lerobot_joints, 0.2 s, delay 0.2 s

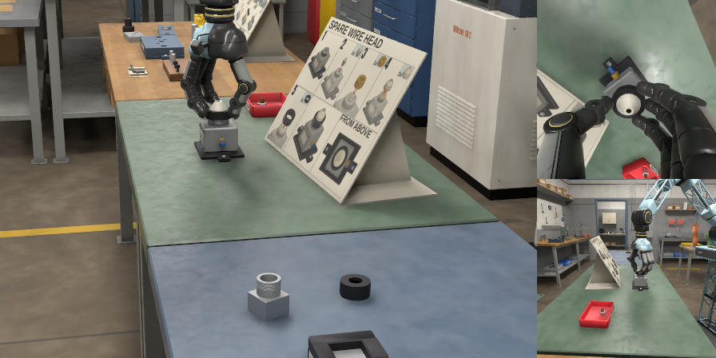R joints 18 39 34 103 -28 47 -90, 718 77 978, 0 1 -100, -49 87 0, 48, tips 0 -33 175, 30 24 176, 0 38 178, -30 21 176. Torso joints 534. Camera -142 -1503 1436, 50 80 -32, 85 -52 1
{"j1.pos": 18.3, "j2.pos": 38.8, "j3.pos": 33.7, "j4.pos": 102.8, "j5.pos": -28.0, "j6.pos": 46.9, "j7.pos": -90.4, "grip.pos": 32, "thumb_x.pos": 0.0, "thumb_y.pos": -33.3, "thumb_z.pos": 174.8, "index_x.pos": 30.3, "index_y.pos": 23.6, "index_z.pos": 176.1, "middle_x.pos": 0.0, "middle_y.pos": 38.3, "middle_z.pos": 178.4, "ring_x.pos": -30.3, "ring_y.pos": 20.8, "ring_z.pos": 175.5, "t1.pos": 534.3}

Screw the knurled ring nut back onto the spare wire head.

{"j1.pos": 10.3, "j2.pos": 35.8, "j3.pos": 22.4, "j4.pos": 103.5, "j5.pos": -18.9, "j6.pos": 43.8, "j7.pos": -52.9, "grip.pos": 22, "thumb_x.pos": 0.0, "thumb_y.pos": -6.5, "thumb_z.pos": 165.4, "index_x.pos": 30.3, "index_y.pos": 12.3, "index_z.pos": 172.5, "middle_x.pos": 0.0, "middle_y.pos": 9.1, "middle_z.pos": 170.6, "ring_x.pos": -30.3, "ring_y.pos": 14.6, "ring_z.pos": 173.3, "t1.pos": 534.2}
